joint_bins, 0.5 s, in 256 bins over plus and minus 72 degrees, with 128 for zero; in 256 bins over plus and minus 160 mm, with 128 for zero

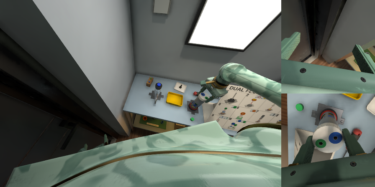R joints -16 72 2 110 98 -97 136, 304 -471 162, 0 1 -100, 100 4 0, 58. L joints -43 19 -23 113 -52 -48 -83, 211 242 24, 76 20 -61, 25 -97 0, 110. Torso joints 497. Base. Camera 92 -15 671, 53 -11 -84, -21 -98 0

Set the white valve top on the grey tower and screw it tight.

128 127 129 128 128 127 134 164 128 128 128 128 128 128 128 255 128 128 128 128
